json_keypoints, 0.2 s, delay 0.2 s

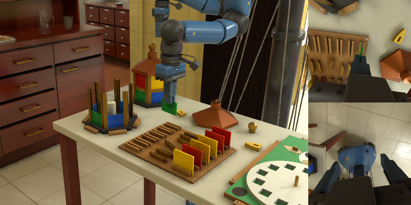R 449 -105 205, 0 0 -100, 0 -100 0, 94. L 241 486 105, 0 1 -100, -46 -89 -1, 3. Base. Camera -34 1514 526, 28 -88 -38, -95 -31 1
{"right": {"points": [448.6, -104.9, 325.2, 448.6, -48.0, 205.2, 448.6, -162.0, 205.2]}, "left": {"points": [240.8, 484.6, 224.8, 235.5, 475.3, 104.7, 245.9, 495.8, 104.8]}, "base": [0.0, 0.0, 0.000]}

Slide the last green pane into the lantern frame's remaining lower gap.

{"right": {"points": [449.0, -104.8, 325.0, 449.0, -47.8, 205.0, 449.0, -161.8, 205.0]}, "left": {"points": [281.2, 486.5, 263.3, 274.5, 479.3, 143.3, 288.1, 494.0, 143.3]}, "base": [0.0, -0.1, 0.000]}
